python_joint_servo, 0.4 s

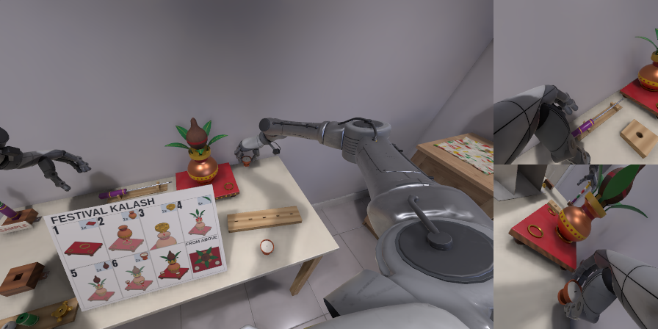R joints 58 58 -68 70 116 -37 -65, 763 -346 794, 25 1 -97, 42 90 12, 40, tips 14 22 134, 25 77 135, 7 79 135, -12 72 131. L joints 76 54 -77 61 117 -50 -2, 800 292 925, -21 -33 -92, -92 38 8, 79, tips 11 -3 134, 25 -98 136, 6 -99 135, -12 -99 131. Torso joints 693. Base. Head -26 42. Camera 133 -37 1398, 66 -33 -67, -44 -90 0
right.servo_j([1.011, 1.005, -1.186, 1.229, 2.021, -0.641, -1.128])
right.gripper.move(0.040)
right.move_thumb(0.014, 0.022, 0.134)
right.move_index(0.025, 0.077, 0.135)
right.move_middle(0.007, 0.079, 0.135)
right.move_ring(-0.012, 0.072, 0.131)
left.servo_j([1.327, 0.941, -1.339, 1.069, 2.047, -0.869, -0.032])
left.gripper.move(0.079)
left.move_thumb(0.011, -0.003, 0.134)
left.move_index(0.025, -0.098, 0.136)
left.move_middle(0.006, -0.099, 0.135)
left.move_ring(-0.012, -0.099, 0.131)
torso.move(0.693)
base.move(0.000, 0.000, 0.000)
head.move(-0.455, 0.733)

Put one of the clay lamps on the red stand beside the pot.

right.servo_j([1.077, 1.098, -1.200, 1.413, 2.033, -0.712, -1.107])
right.gripper.move(0.025)
right.move_thumb(0.015, 0.035, 0.132)
right.move_index(0.024, 0.069, 0.134)
right.move_middle(0.007, 0.073, 0.134)
right.move_ring(-0.012, 0.073, 0.131)
left.servo_j([1.330, 0.942, -1.339, 1.069, 2.047, -0.872, -0.031])
torso.move(0.690)
head.move(-0.453, 0.733)
